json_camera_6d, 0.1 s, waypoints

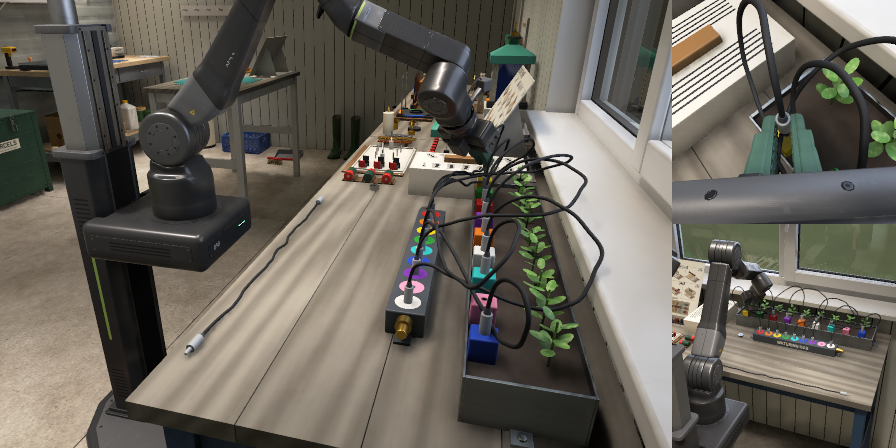R 320 -139 1073, 56 48 68, 62 31 -72, 11. Base. Camera 1278, -1 -92 -39
{"arm": {"position": [0.320, -0.139, 1.073], "rotation": [0.553, -0.824, 0.125, 0.621, 0.307, -0.722], "gripper": 0.011}, "base": [0.000, 0.000, 0.000]}

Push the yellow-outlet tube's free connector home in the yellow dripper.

{"arm": {"position": [0.320, -0.134, 1.076], "rotation": [0.554, -0.822, 0.134, 0.624, 0.304, -0.720], "gripper": 0.000}, "base": [0.000, 0.000, 0.000]}
